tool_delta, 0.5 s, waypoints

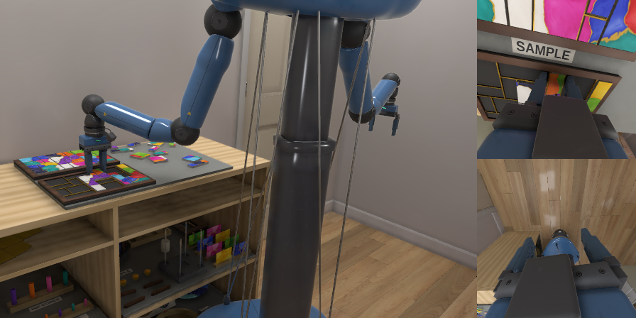R 682 401 1816, 0 100 0, 80 0 -60, 94. L -467 496 1350, 0 100 0, 72 0 69, 39. Base. Camera 532, 2 30 95, 100 -6 0

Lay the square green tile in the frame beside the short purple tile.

R500500500 L510528480500500495531 B500500500
